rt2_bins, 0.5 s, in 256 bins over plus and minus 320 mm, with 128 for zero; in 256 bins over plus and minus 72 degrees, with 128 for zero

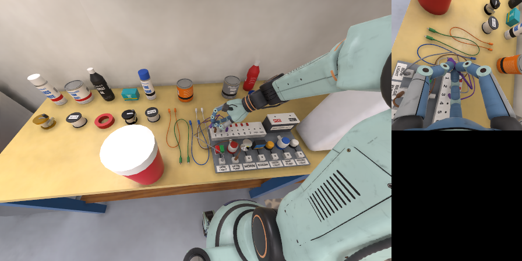R 393 89 191, 15 65 -74, 98 -19 3, 6, tips 0 -15 146, 9 1 144, -9 1 144. Base. Head -5 55. Camera 41 204 639, 57 -5 -82, -9 -100 0

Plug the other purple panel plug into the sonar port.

0 103 78 131 103 94 172 255 128 128 128 128 128 128 128 128 128 128 128 128 128 128
